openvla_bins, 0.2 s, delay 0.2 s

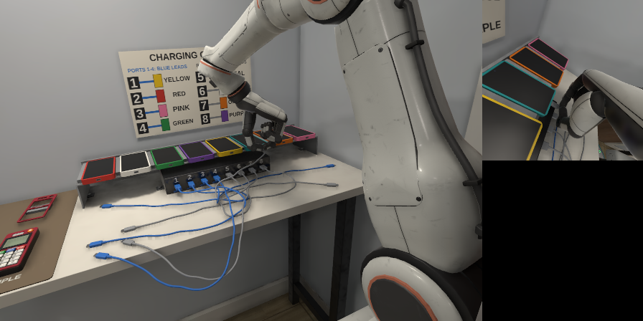R 69 -28 820, 3 92 39, 94 -16 31, 0, tips 23 57 155, 27 74 157, 9 64 89, -14 61 79, -32 59 72. Base. Camera 343, -7 -93 -36

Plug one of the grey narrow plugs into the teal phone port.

128 125 126 128 128 128 0 127 115 133 125 143 133 128 125 135 128 127 133 128 127 135 128 128 128
